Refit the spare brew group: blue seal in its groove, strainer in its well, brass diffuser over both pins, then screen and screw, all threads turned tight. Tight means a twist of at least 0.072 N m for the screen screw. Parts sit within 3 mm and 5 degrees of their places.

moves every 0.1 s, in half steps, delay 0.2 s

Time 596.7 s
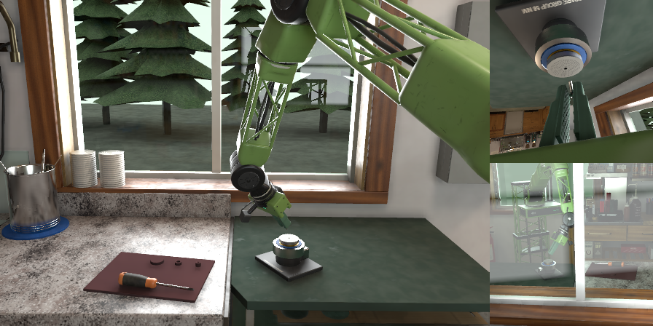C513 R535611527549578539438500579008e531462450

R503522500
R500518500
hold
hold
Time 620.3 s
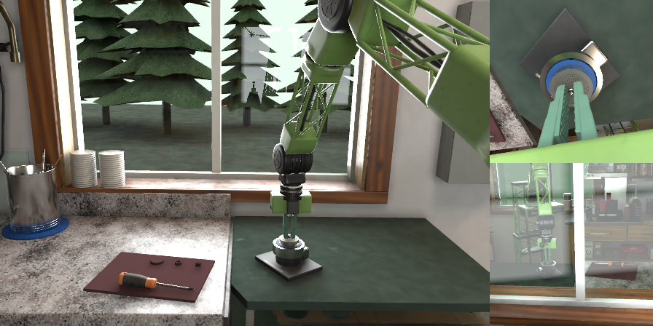C513 R535621526500600500600500506009e555464462

R500500500500500500500
hold
R500500500500510500500
R500500500500540500500
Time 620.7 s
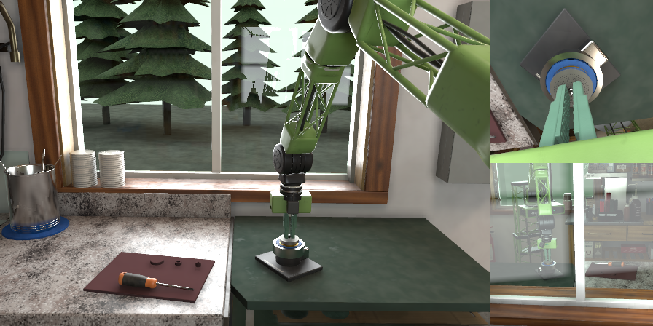C513 R535622526500600500600500505007e555464462

R500500500500568500500
R500500500500580500500
R500500500500582500500
R500500500500582500500
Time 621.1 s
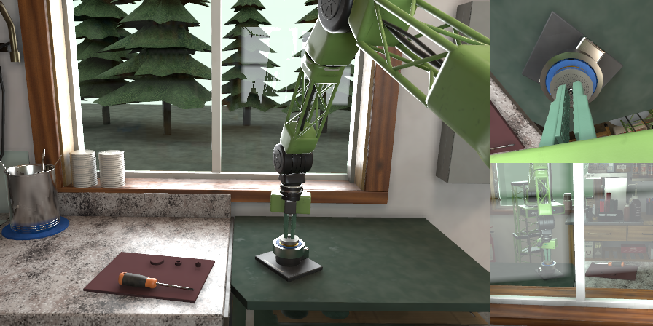C513 R535622526500600500598500478007e555464462

R500500500500582500500
R500500500500582500500
R500500500500582500500
R500500500500584500500
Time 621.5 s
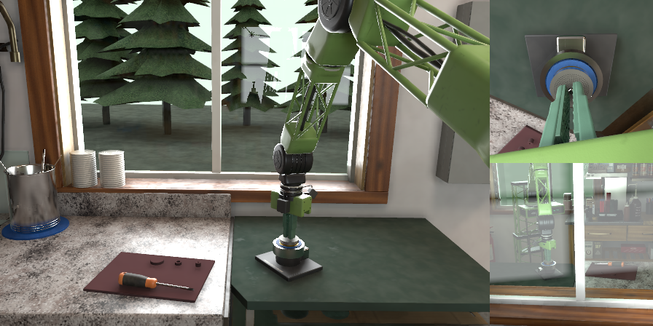C513 R535622526500600500573500432007e555464462

R500500500500584500500
R500500500500582500500
R500500500500582500500
R500500500500582500500
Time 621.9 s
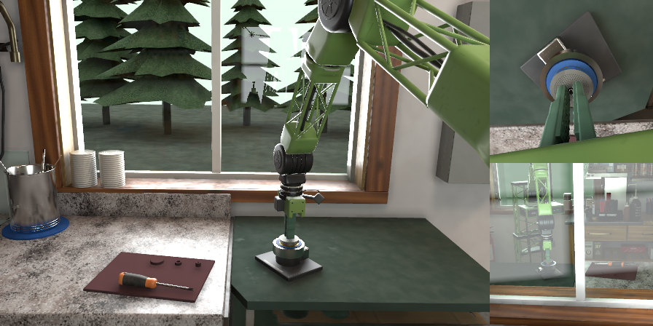C513 R535622526500600500520500402007e555464462

R500500500500582500500
R500500500500582500500
R500500500500582500500
R500500500500582500500
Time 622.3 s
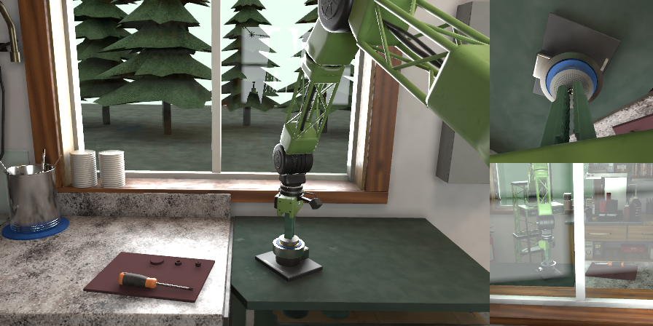C513 R535622526500600500454500411007e555464462

R500500500499582502500
R500500500499582502500
R500500500500584500500
R500500500500582500500
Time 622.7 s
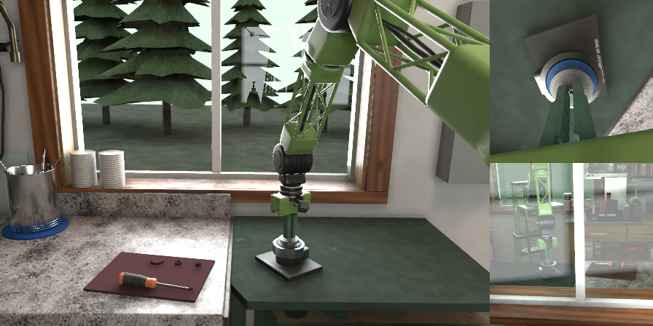C513 R535622526500600500411500454007e555464462

R500500500500582500500
R500500500500582500500
R500500500500582500500
R500500500500582500500
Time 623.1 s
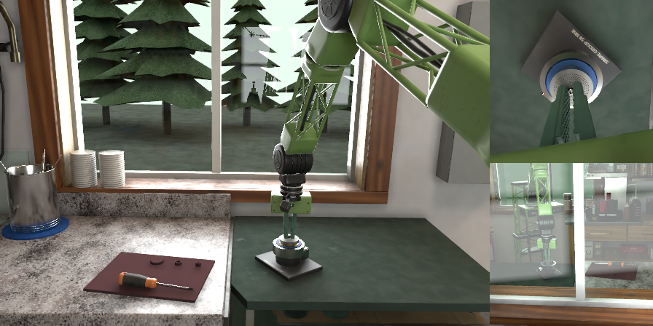C513 R535622526500600500401500513007e555464462

R500500500500582500500
R500500500500584500500
R500500500500584500500
R500500500500582500500
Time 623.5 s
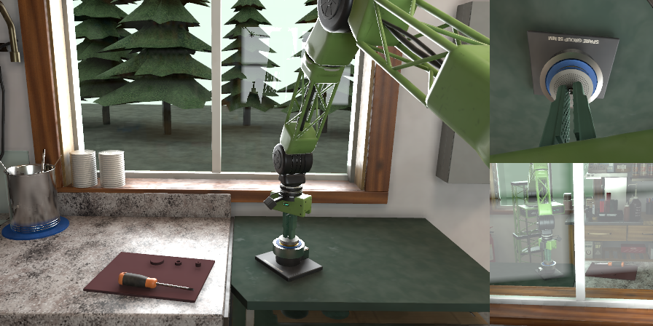C513 R535622526500600500426500567007e555464462

R500500500500582500500
R500500500500582500500
R500500500500582500500
R500500500500582500500
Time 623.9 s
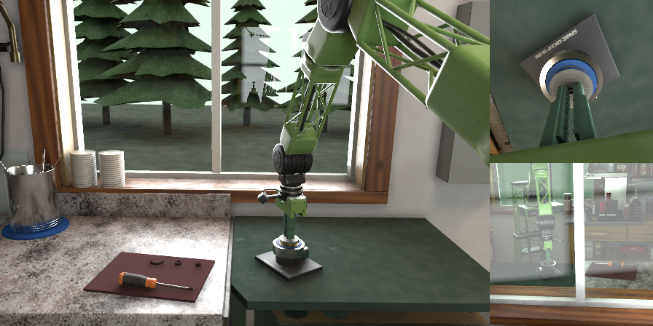C513 R535622526500600500471500596007e555464462

R500500500500582500500
R500500500500582500500
R500500500500582500500
R500500500500582500500
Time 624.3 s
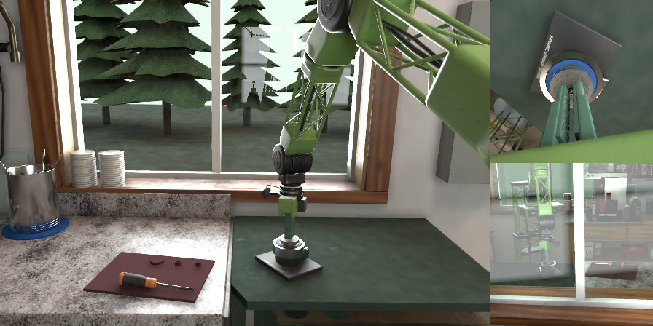C513 R535622526500600500531500595007e555464462

R500500500500568500500
R500500500500536500500
hold
hold
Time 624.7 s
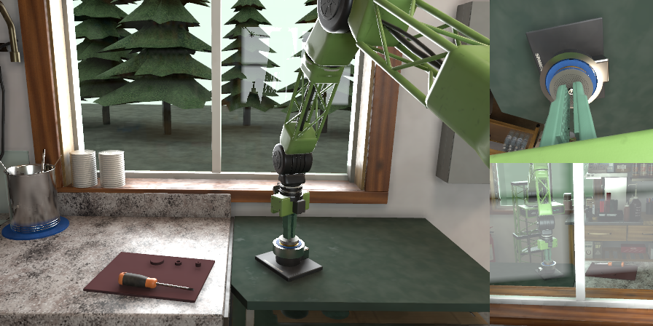C513 R535622526500600500582500557007e555464462

R500500500500500500510
R500500500500500500506
R500498500
hold
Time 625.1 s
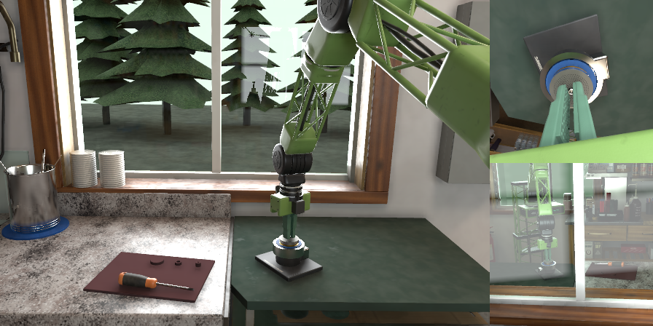C513 R535622526500600500585500553008e555464462

R500500500500496500500
R500500500500470500500
R500500500500438500500
R500500500500420500500
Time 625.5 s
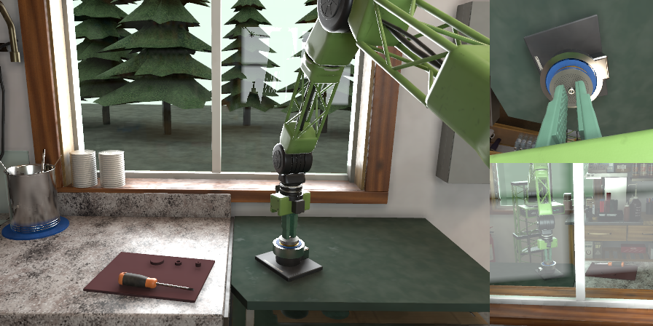C513 R535621526500600500584500554013e555464462

R500500500500418500500
R500500500500418500500
R500500500500418500500
R500500500500418500500
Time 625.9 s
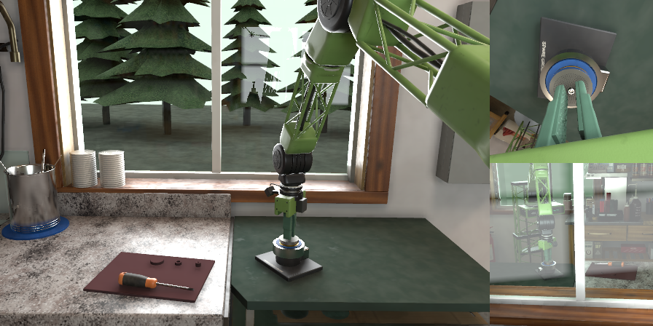C513 R535621526500600500546500589013e555464462

R500500500500418500500
R500500500500418500500
R500500500500418500500
R500500500500418500500
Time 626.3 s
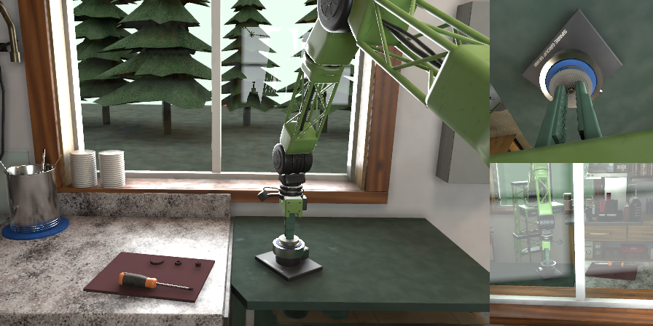C513 R535621526500600500494500600013e555464462

R500500500500418500500
R500500500500418500500
R500500500500418500500
R501500498500418500500
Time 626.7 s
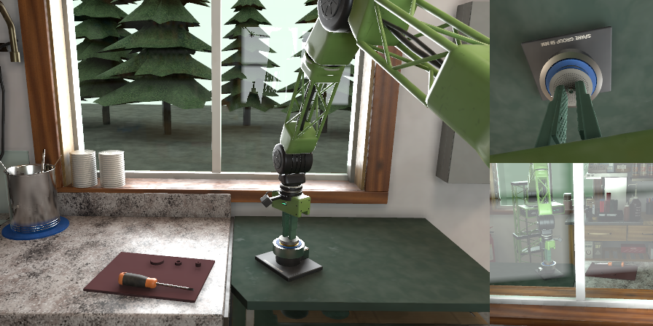C513 R535621526500600500432500574013e555464462

R501500498498418499500
R500500500498418499500
R499500502500418500500
R500500500500418500500
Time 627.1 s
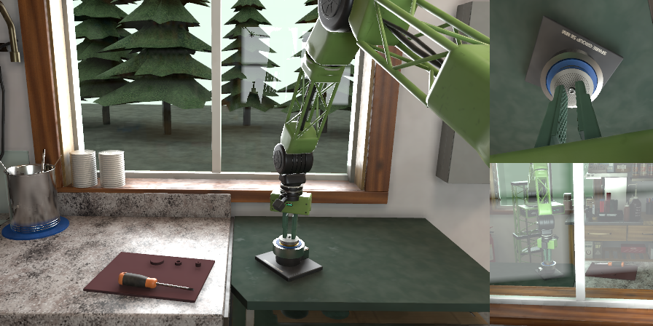C513 R535621525500600500402500522013e555464462

R500500500500418500500
R500500500500418500500
R500500500500418500500
R500500500500418500500
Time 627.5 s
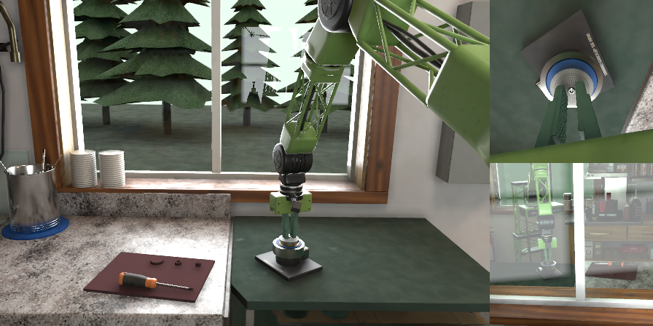C513 R535621526500600500405500469013e555464462

R500500500500418500500
R500500500500418500500
R500500500500418500500
R500500500500418500500
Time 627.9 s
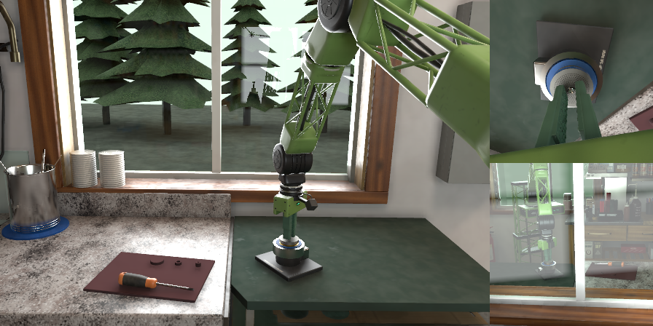C513 R535621526500600500446500416013e555464462

R500500500500418500500
R500500500500418500500
R500500500500418500500
R500502500500418500500
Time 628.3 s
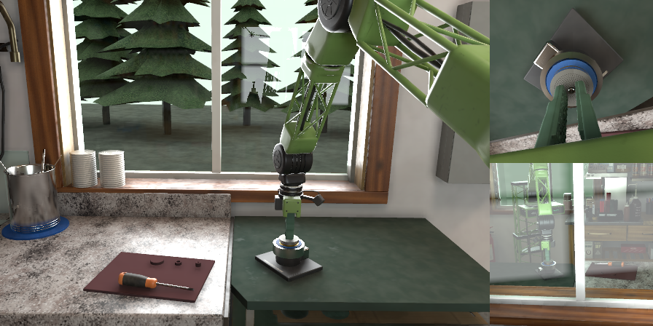C513 R535621526500600500496500400013e555464462

R500500500500418500500
R500500500500418500500
R500500500500418500500
R500500500500418500500
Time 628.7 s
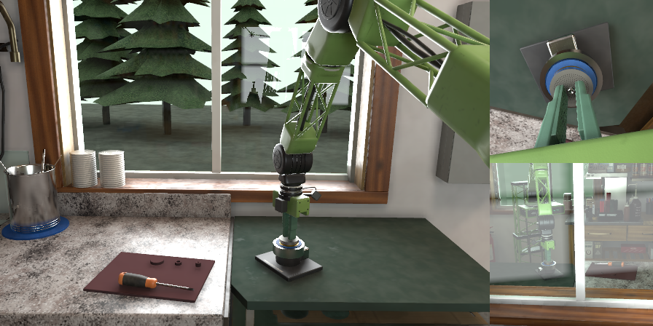C513 R535622526500600500560500420013e555464462

R500500500500418500500
R500500500500418500500
R500500500500424500500
R500500500500454500500
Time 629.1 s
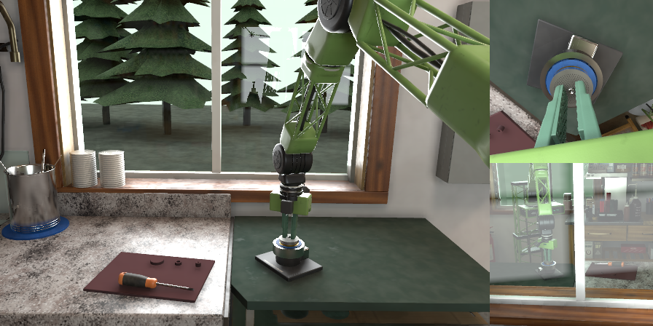C513 R535621526500600500595500469013e555464462

hold
hold
R500500500500500500496
hold
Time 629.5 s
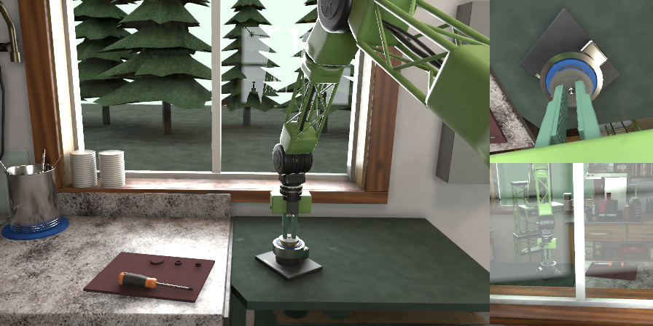C513 R535621526500600500600500504013e555464462

R500502500
hold
R500500500500500500491
R500500500
